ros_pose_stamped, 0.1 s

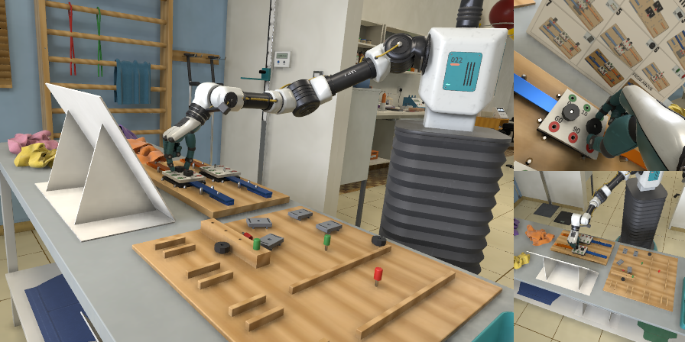R 453 -713 61, 0 0 -100, 87 -50 0, 16, tips 15 25 125, 16 67 126, 7 45 69, -10 42 62, -21 41 56. Base. Camera 1344 -165 315, -91 -32 -24, -35 93 7
pose: {position: {x: 0.4531, y: -0.7128, z: 0.0607}, orientation: {x: -0.866, y: -0.500, z: -0.003, w: 0.000}}
gripper: {position: 0.0162}
thumb: {thumb_x: 0.0153, thumb_y: 0.0248, thumb_z: 0.1247}
index: {index_x: 0.0156, index_y: 0.0673, index_z: 0.1256}
middle: {middle_x: 0.0068, middle_y: 0.0447, middle_z: 0.0693}
ring: {ring_x: -0.0101, ring_y: 0.0418, ring_z: 0.0618}
little: {little_x: -0.0214, little_y: 0.0412, little_z: 0.0556}
base: {forward: 0.0000, left: 0.0000, turn_left: 0.000}

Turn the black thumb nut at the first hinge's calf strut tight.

pose: {position: {x: 0.4531, y: -0.7132, z: 0.0603}, orientation: {x: -0.866, y: -0.500, z: -0.003, w: 0.001}}
gripper: {position: 0.0144}
thumb: {thumb_x: 0.0035, thumb_y: 0.0269, thumb_z: 0.1248}
index: {index_x: 0.0268, index_y: 0.0651, index_z: 0.1256}
middle: {middle_x: 0.0068, middle_y: 0.0447, middle_z: 0.0685}
ring: {ring_x: -0.0102, ring_y: 0.0417, ring_z: 0.0609}
little: {little_x: -0.0214, little_y: 0.0412, little_z: 0.0552}
